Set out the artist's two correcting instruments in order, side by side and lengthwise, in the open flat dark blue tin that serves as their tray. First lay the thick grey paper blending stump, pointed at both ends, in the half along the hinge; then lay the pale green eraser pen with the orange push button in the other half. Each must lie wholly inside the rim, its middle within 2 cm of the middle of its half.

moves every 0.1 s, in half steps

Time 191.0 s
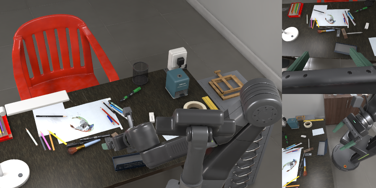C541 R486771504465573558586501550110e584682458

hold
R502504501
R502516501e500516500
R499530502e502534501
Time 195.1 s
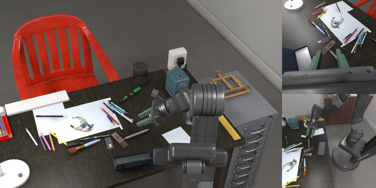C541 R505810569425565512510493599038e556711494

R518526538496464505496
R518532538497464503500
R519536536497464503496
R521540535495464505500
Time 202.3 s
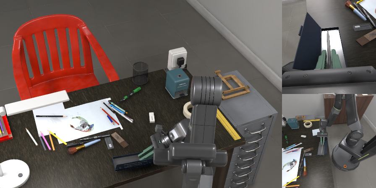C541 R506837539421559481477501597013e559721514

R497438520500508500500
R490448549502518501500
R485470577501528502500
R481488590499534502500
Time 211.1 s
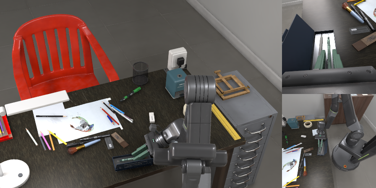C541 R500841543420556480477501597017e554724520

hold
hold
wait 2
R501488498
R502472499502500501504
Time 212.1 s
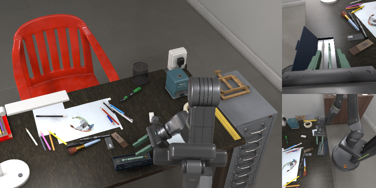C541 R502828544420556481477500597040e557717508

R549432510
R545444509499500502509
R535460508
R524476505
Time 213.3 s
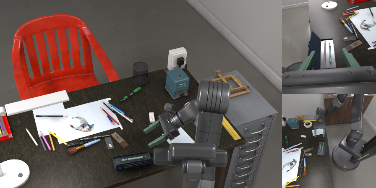C541 R513814546419556481477500597070e561713498

hold
hold
hold
hold
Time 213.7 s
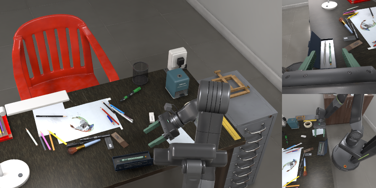C541 R513814546419556481477500597070e561713498

done
